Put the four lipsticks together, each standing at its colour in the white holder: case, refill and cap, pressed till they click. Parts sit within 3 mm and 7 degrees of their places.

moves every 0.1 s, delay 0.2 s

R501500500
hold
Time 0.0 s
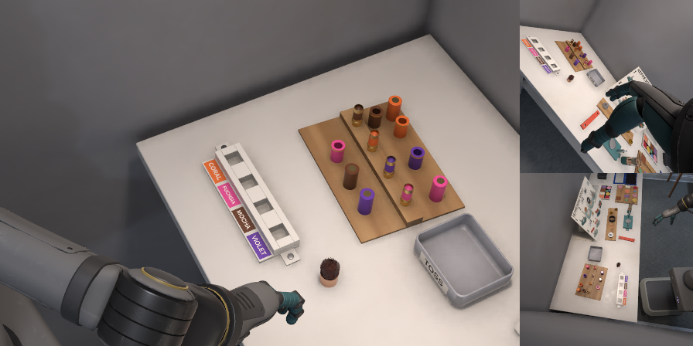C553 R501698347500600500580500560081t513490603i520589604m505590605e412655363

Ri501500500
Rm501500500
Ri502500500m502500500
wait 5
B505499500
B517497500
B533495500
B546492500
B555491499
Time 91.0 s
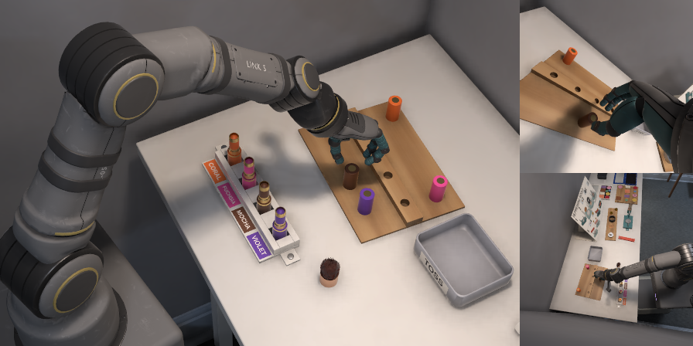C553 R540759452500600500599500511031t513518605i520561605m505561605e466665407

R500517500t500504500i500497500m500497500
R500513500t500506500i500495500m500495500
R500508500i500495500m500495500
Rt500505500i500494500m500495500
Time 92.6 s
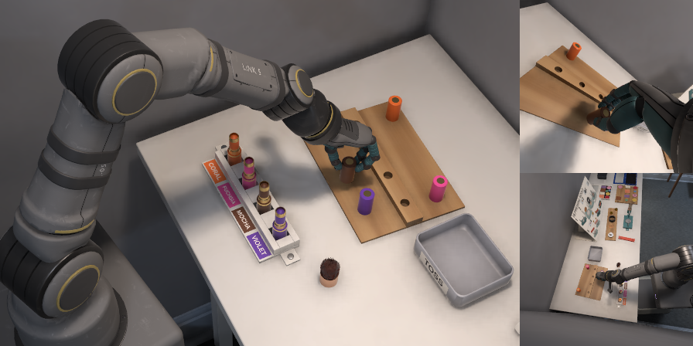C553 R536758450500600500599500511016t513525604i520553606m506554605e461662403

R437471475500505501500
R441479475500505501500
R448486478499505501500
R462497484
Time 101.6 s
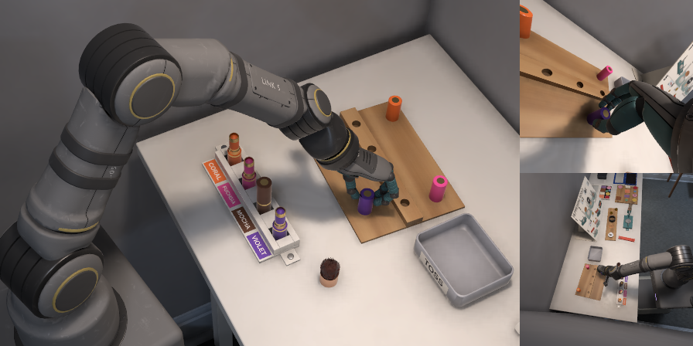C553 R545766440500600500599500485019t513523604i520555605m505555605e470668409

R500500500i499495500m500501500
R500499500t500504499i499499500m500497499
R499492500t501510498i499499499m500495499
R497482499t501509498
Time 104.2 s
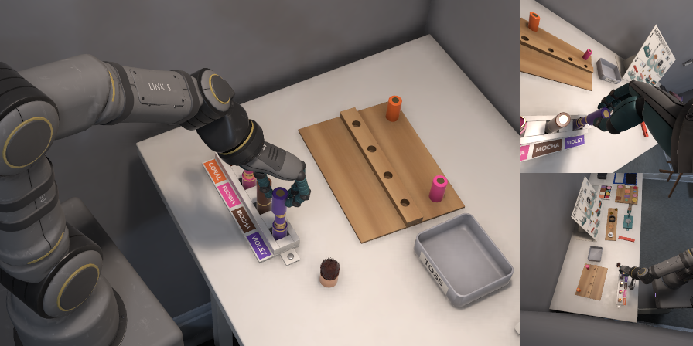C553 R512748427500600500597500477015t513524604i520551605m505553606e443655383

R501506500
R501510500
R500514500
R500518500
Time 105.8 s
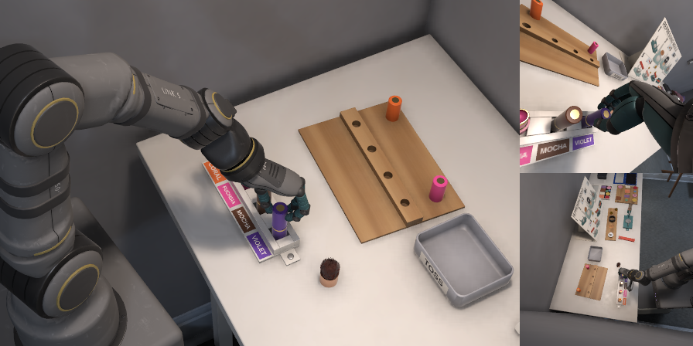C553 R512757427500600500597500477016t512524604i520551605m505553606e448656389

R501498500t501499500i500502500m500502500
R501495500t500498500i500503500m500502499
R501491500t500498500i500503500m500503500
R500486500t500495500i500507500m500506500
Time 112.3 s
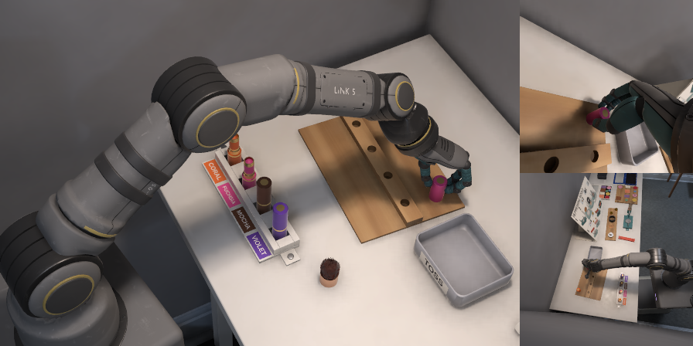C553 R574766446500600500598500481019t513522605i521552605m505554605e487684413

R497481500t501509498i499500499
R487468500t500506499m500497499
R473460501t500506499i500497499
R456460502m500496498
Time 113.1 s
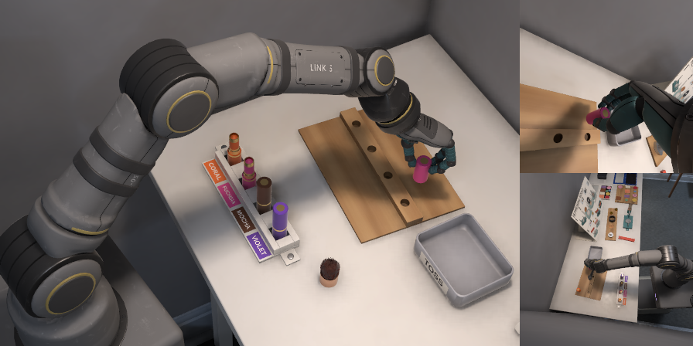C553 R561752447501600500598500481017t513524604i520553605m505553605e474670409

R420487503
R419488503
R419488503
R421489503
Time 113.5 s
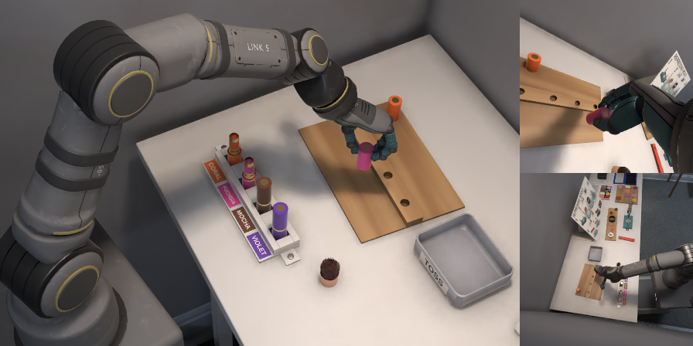C553 R538747448501600501598499481016t513524604i520552605m506553605e459661403

R424491503
R431495503499499501500
R441500502
R458506501
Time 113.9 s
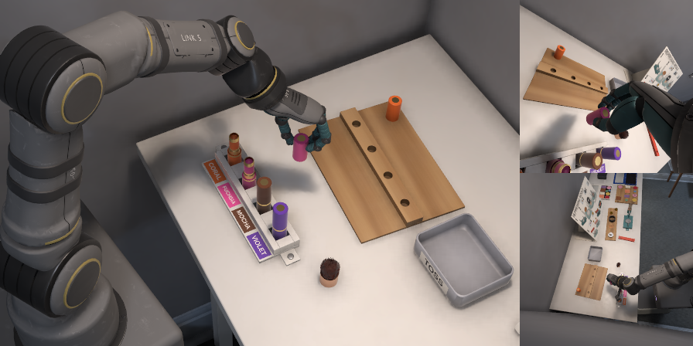C553 R514744449501600501598499481016t513524604i520552605m506553605e449657394

R474511501
R487511501
hold
hold
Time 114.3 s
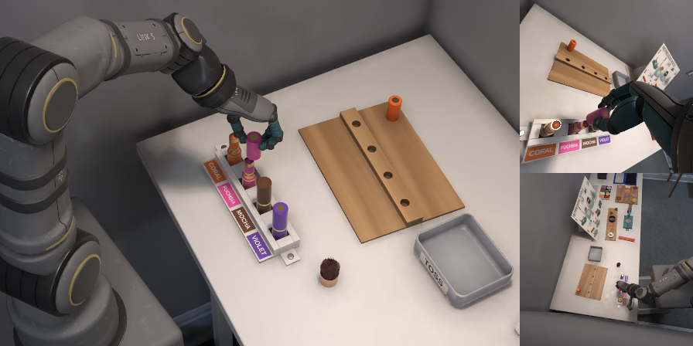C553 R501746450500600500598500482016t513524604i520552605m506553605e446656393

hold
hold
R502501499
R503502499
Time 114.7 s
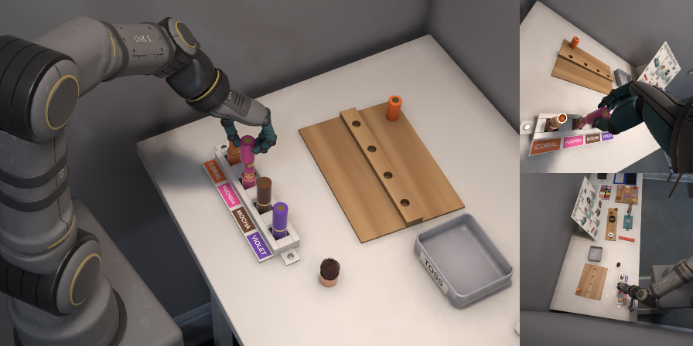C553 R500747450500600500598500482016t513524604i520552605m506553605e447656393

R503504499
R503505499
R502505499
R501506499
R501509500
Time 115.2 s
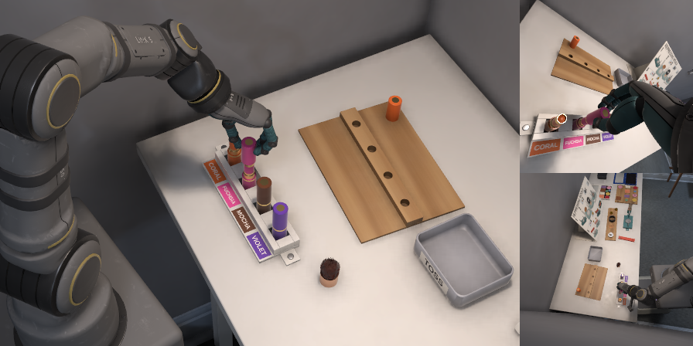C553 R500748450500600500598500482016t513524604i520552605m506553605e447656394

R501514500
R501517500
R500519500
R500517499
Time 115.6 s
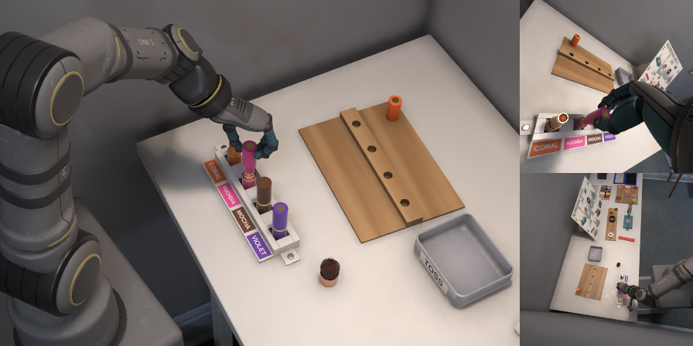C553 R501751450500600500598500482016t513524604i520552605m506553605e448657396

R500514500
R501509500
R501505500
hold
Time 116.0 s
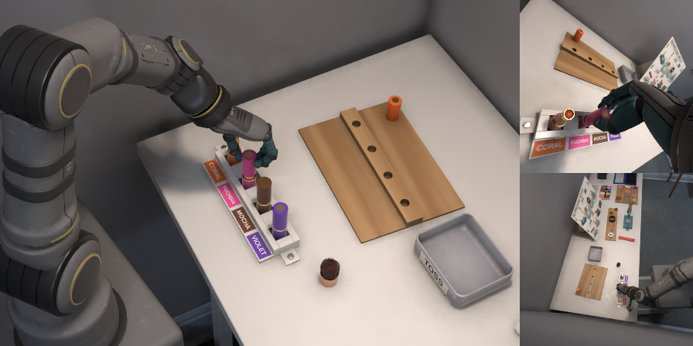C553 R500756449500600500598500481016t513524604i520552605m506553605e449658399

hold
hold
Rt500505499i500498499m500497499
R501499500t500501500i500501500m500499500
Rt500499500m500501500
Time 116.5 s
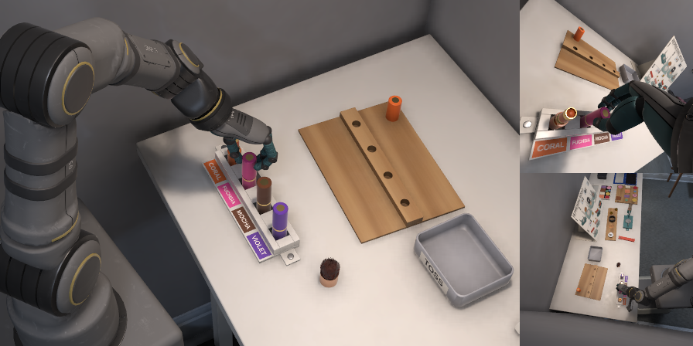C553 R501757450500600500598500482016t513524604i520552605m506553605e449658399

Rt500499500i500502500m500502500
R500495499t500498500i500502500m500503500
R500491499t500497500i500503500m500503500
R500485499t500495500i500506500m500505500
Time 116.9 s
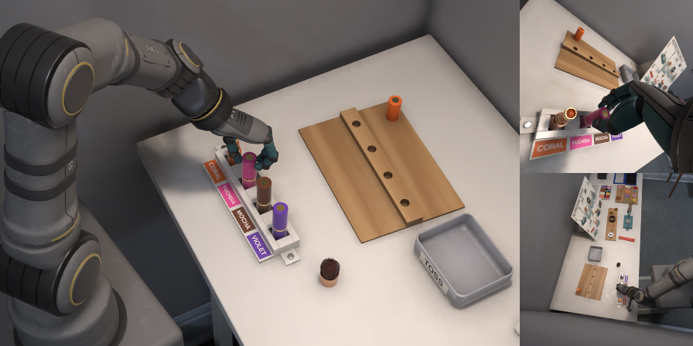C553 R501757450500600500598500481021t513522604i521555605m506555605e449658399

R501481500t500504500i499497500m500497500
R501482500t500506500i500495500m500495500
R501485500i500495500
R500489499t499505500i500494500m500495500
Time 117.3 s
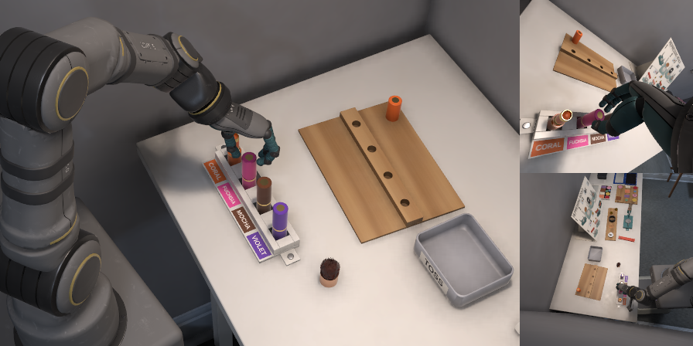C553 R500752450500600500598500482017t513524605i520553605m506554605e448657396

Rt499504500i500495500m500495500
Rt500504500i500494500m500495500
R500500500t500505500i500494500m500494500
R501502500t500505500i500494500m500494500
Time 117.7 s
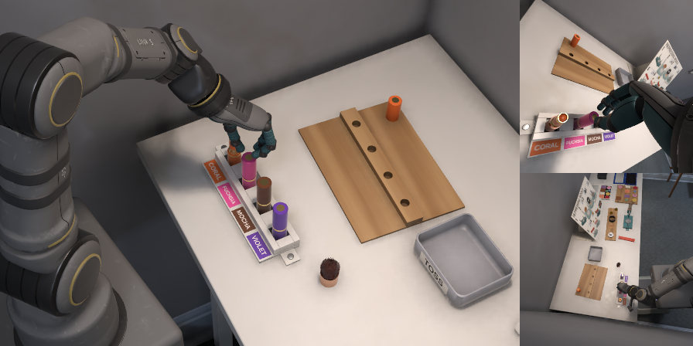C553 R500749449500600500598500481007t513528605i520548606m506548605e447656394

R501504500t500505500i500495500m500494500
R501504500t500505500
R501505500t500505500
R501506500t500504499i499497499m499497499
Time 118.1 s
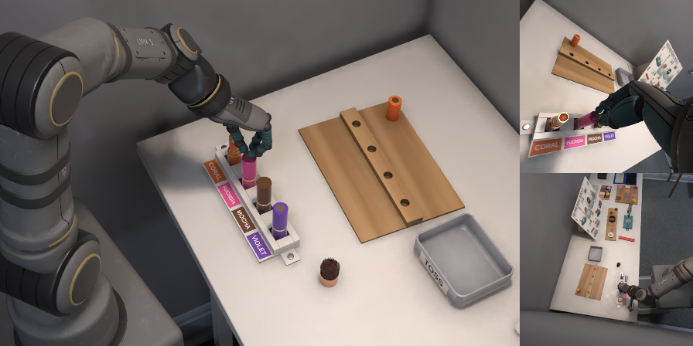C553 R500750450500600500598500482000t513533605i521543606m506543606e447656395

R500508500t500506498i499496499m499497498
R500510499t500503499i499498499m499498499
R500511499t500503499
R501510499
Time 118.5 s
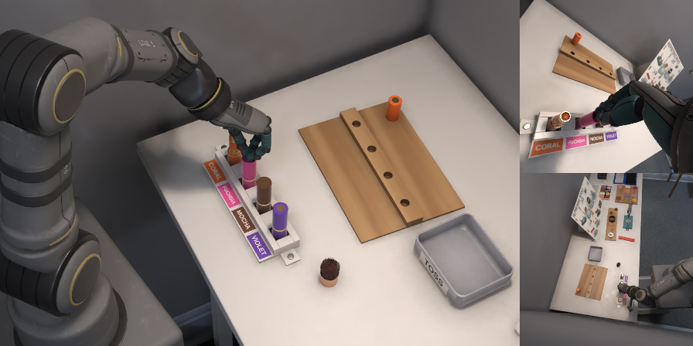C553 R500752450500600500598500481000t513535605i520541605m505542605e448657396

R501512499t501506498i499499500m500498499
R502513499t501509497i499497499m500496498
R502514499t501510497
Rt501509497
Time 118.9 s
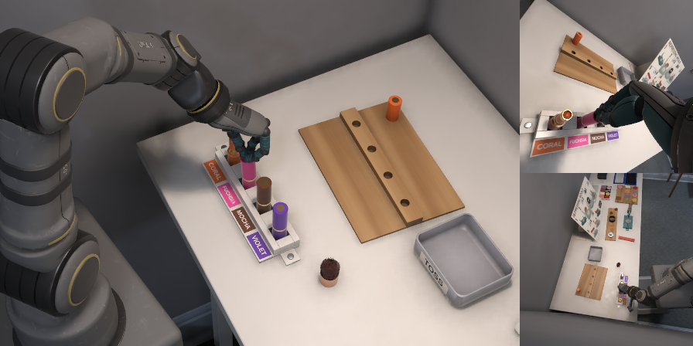C553 R500753450500600500598500482000t513536604i519541605m505541605e448657397

hold
Rt501508497
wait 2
R501506499t501509497
R502498499
R504491501t501503499i500502500m500502500
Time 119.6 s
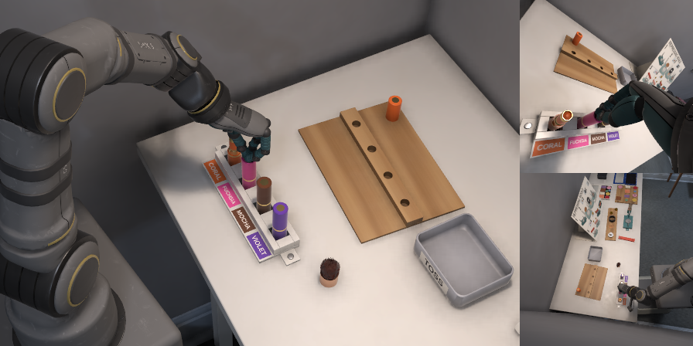C553 R500753450500600501598500482000t513536604i520541605m505541605e448657397

R509485504500499500500t500491501i502511501m500512501
R521482512500494499500t500483500i502519501m501519500
R534486520500488500500t500483500i500514499m500517500
R546492528500482500500i499512499
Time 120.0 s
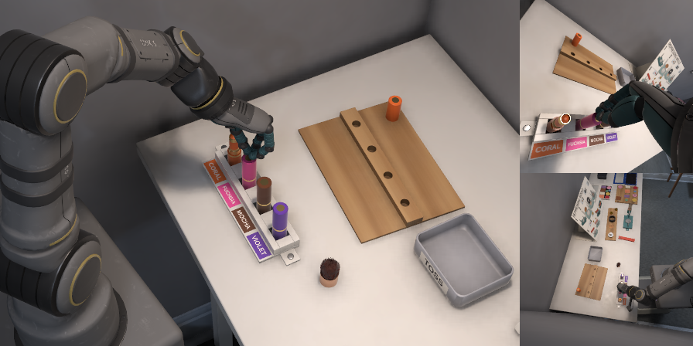C553 R502750451500600500599500483007t513530605i521548606m506550605e448657395

R552498532500477500500t500494500i499506499
R556502533501475500500
R558504534501475499500e533515522
R561505536501480499500
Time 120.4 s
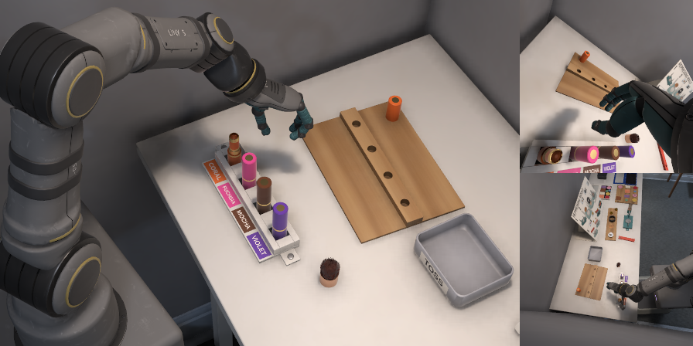C553 R518749461499600499600501506030t513518604i520561605m505561605e453659401

R562505538501485499500
R564505539
R564506539
R562507538
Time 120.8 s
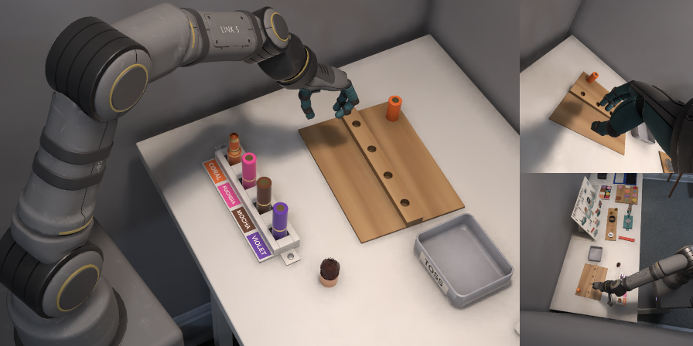C553 R534750471500600499598500521031t513518604i520561605m505561605e465666409

R559509535
R552510531
R544512526
R532513519
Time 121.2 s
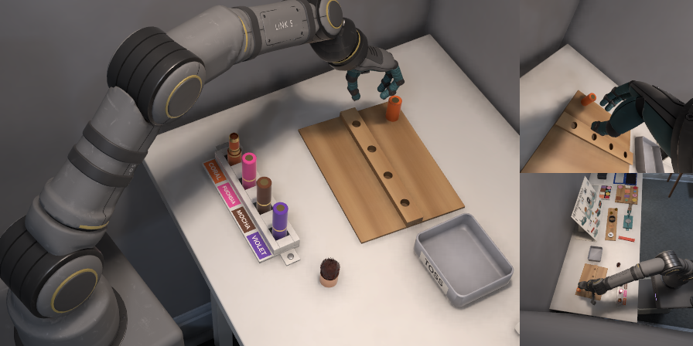C553 R552752481500600499597501522031t513518604i520561605m505561605e478679417

R521514513
hold
R505506503
hold
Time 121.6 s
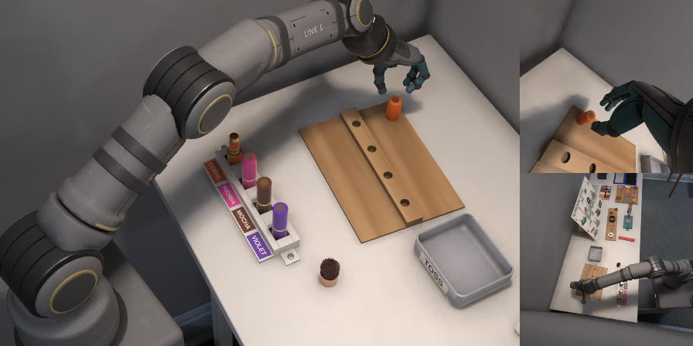C553 R560756487500600500597500522031t513518604i520561605m505561605e484690421

hold
hold
R500506499
R500512500
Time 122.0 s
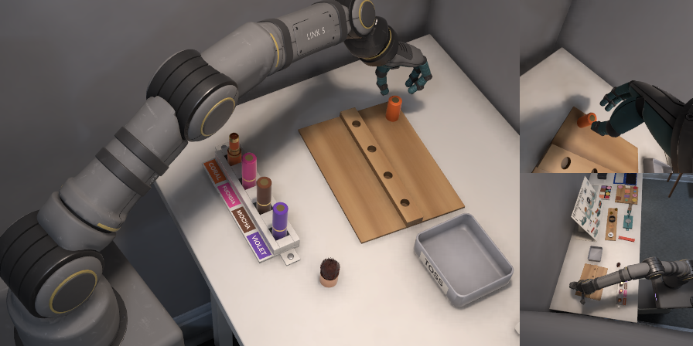C553 R560757487500600500597500522031t513518604i520561605m505561605e484690422

R500518500
R500521500
R500520499
R500518499t500504500i500498500m500498500
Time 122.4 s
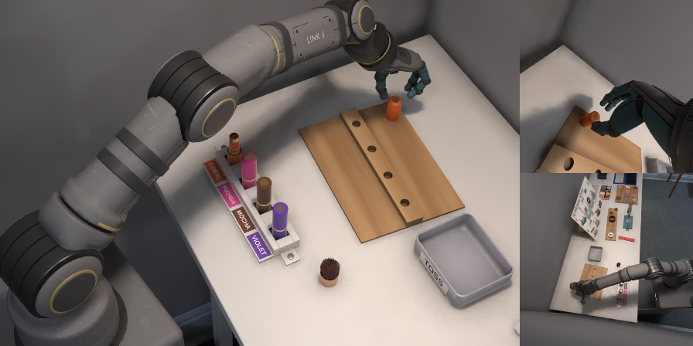C553 R560761487500600500597500522031t513518604i520561605m505561605e484692423

R500513499t500506500i500496500m500495500
R500508499i500496500
Rt500505500i500496500m500495500
Rt500504500i500496500m500495500
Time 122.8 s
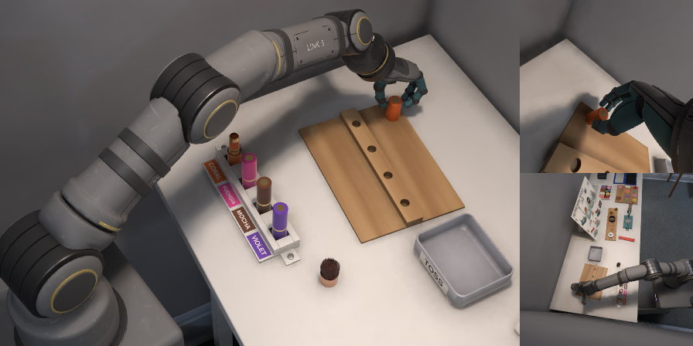C553 R560766487500600500597500522023t513522605i520558605m505557605e485694423

Rt500504500i500496500m500495500
Rt500499500i500496500m500501500
Rm500501500
R501499500t500505499i499499500m500497499
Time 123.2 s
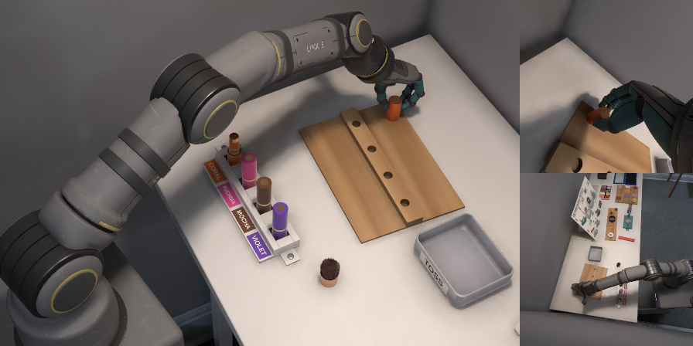C553 R560766487500600500597500522018t513524605i520554605m505554606e485694423

R500491500t501511497i499498499m500495498
R498481498t501509498i499499499m500496499
R490468492i500498499m500496499
R479460484t500508498i500497499
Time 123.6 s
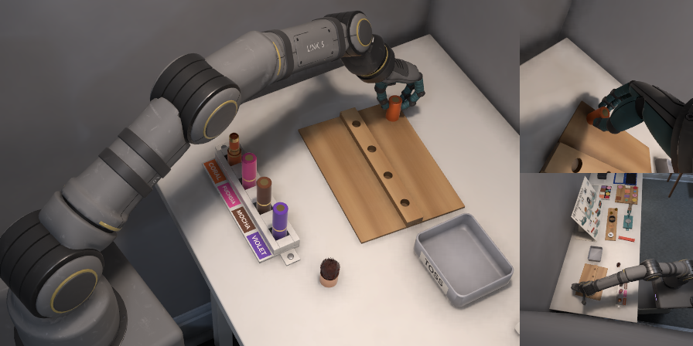C553 R560764487500600500597500522017t513525604i520554605m506554605e484693423

R465461474
R453466466
R443475460t500509498i499496499m499495498e459443466
R437482457m499494498
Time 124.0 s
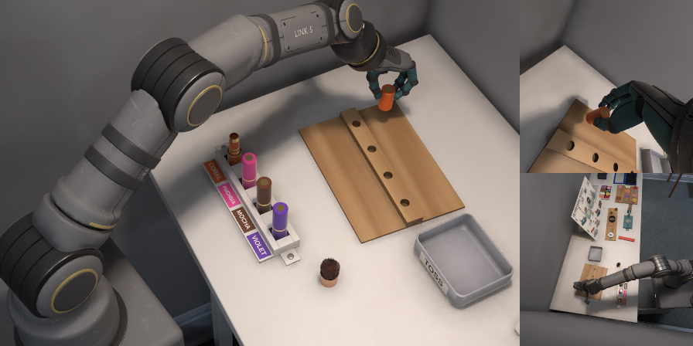C553 R552754481501600501597499522017t513525604i520554605m506554606e478679418

R433486458t501511497i499495499
R430487462
R426488468
R424488474
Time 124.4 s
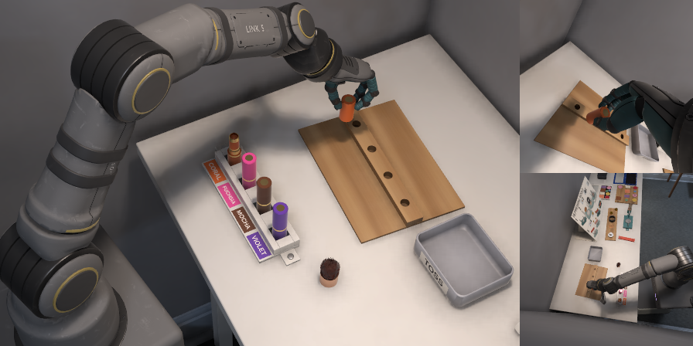C553 R530748468501600501597499522016t513526604i520554605m505554606e464664407

R424489481
R425490487
R432494492
R441499494
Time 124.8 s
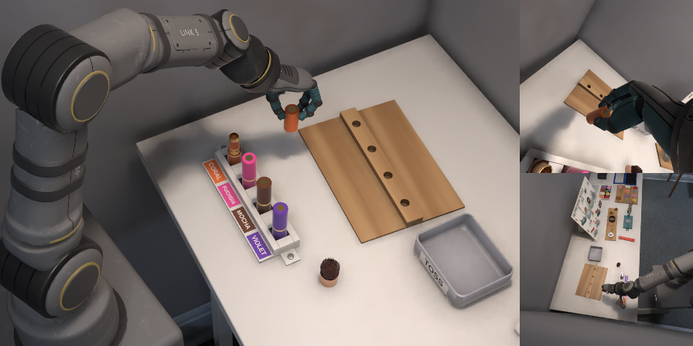C553 R508744462501600501597499522016t513526604i520554605m505554606e451657396

R458506496
R474511498
R488511499
hold
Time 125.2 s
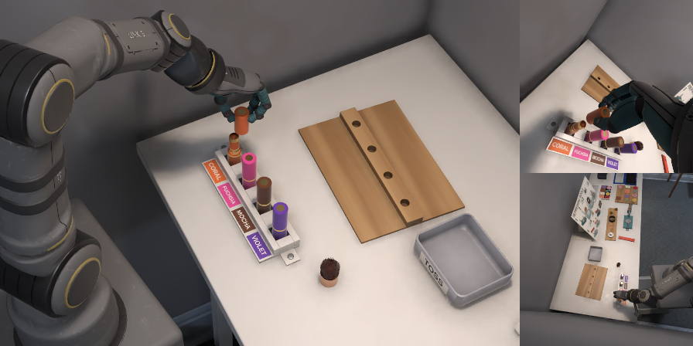C553 R495745461501600501597499522016t513526604i520554605m505554606e445656391

hold
hold
hold
R502501500
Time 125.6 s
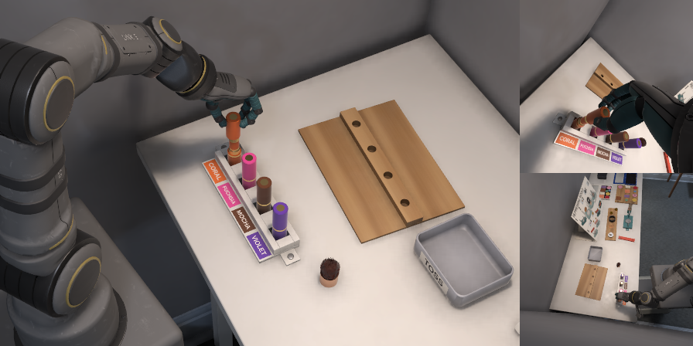C553 R494747461500600500597500522016t513526604i520554605m505554606e446656392

R503502501
R503503501
R502504501t500510497m500494497
R501505500
R501506500
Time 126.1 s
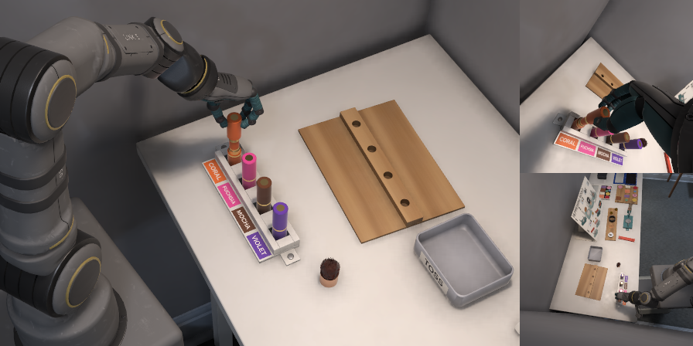C553 R494748461500600500597500522016t513526604i520554605m505554606e446656393

R500510499
R500514499
R500517499
R501519500
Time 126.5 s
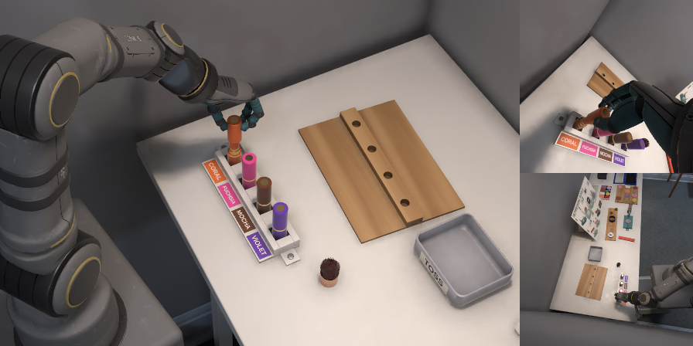C553 R494751461500600500597500522016t513525604i520554605m505553605e447656394

R501517500
R501514500
R500509500
R500505500
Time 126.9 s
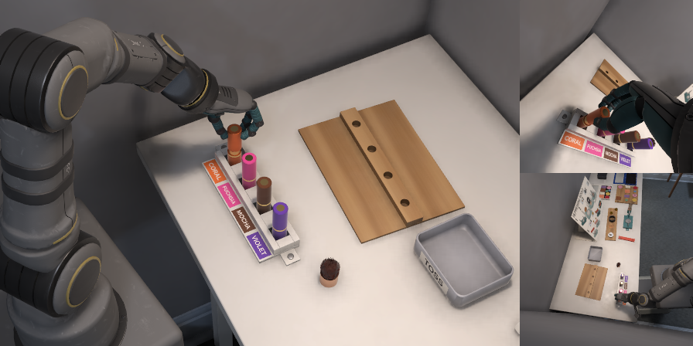C553 R494756461500600500597500522016t513525604i520554605m505553605e449657397

hold
hold
hold
R501499499t499508498i499496499m500496499
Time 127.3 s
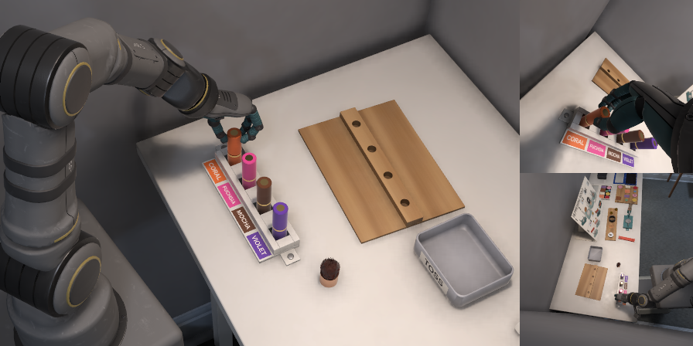C553 R494757461500600500597500522016t513525604i520554605m505553605e449658398

Rt500503500i500499500m500499500
Rt500499500i500501500m500501500
R501498500t501499500i500502500
R501495500t500498500i500502500m500502500
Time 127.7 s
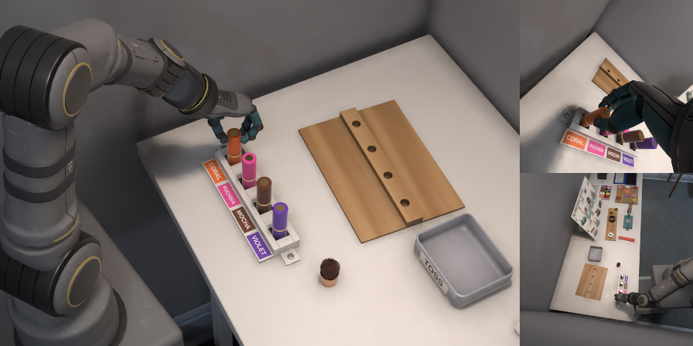C553 R494757461500600500597500522018t512524605i520554605m505554605e449657398

R501491500t500498500i500503500m500502500
R501486500t500495500i500504500m500505500
R501482500t500505500i500497500m501497500
R501482500t500507500i500495500m501495500
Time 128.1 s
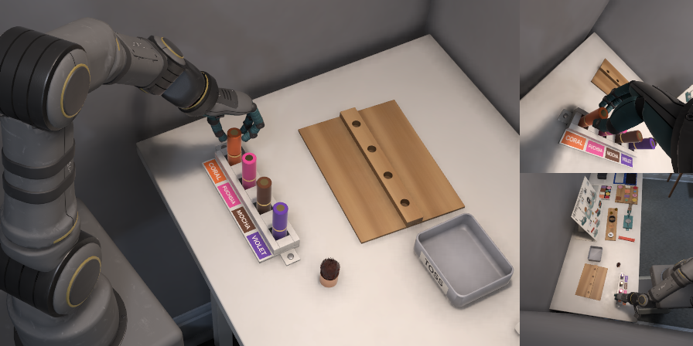C553 R494754461500600500597500522025t513521605i520558605m505558605e448657397

R501485499t500507500m500495500
R501489500t500506500i500494500m500494500
R501493500t500506500i500495500m500495500
Rt500506500i500494500m500495500
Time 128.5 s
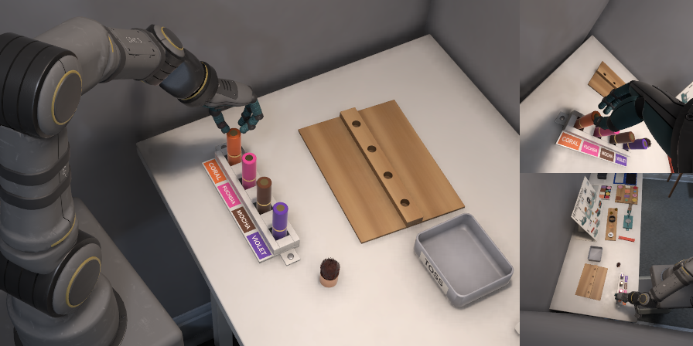C553 R494750461500600500597500522012t513528605i520552605m505552605e447656394

R501500500t500506500i500494500m500494500
R501502500t500506500i500494500m500494500
R501503500i500494500m500494500
R501504499t500506498i499496499m500497499
